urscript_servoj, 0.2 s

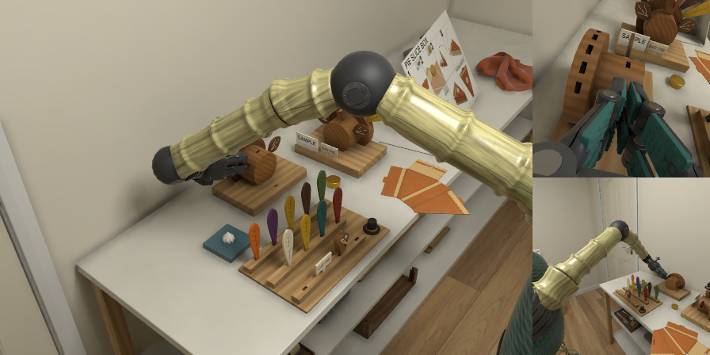R joints 120 -6 9 66 -59 -91 132, 900 -270 118, -16 -87 -47, -98 19 0, 4. Torso joints 465. Base. Camera 201 707 966, 43 -68 -60, -86 -51 -4
servoj([2.0905, -0.1082, 0.1549, 1.1433, -1.0374, -1.5855, 2.3049])
rq_move(246)
set_torso([0.465])
set_base([0.000, 0.000, 0.0000])

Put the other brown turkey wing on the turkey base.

servoj([2.0905, -0.1082, 0.1533, 1.1436, -1.0364, -1.5838, 2.3045])
rq_move(255)
set_base([0.000, 0.000, -0.0001])
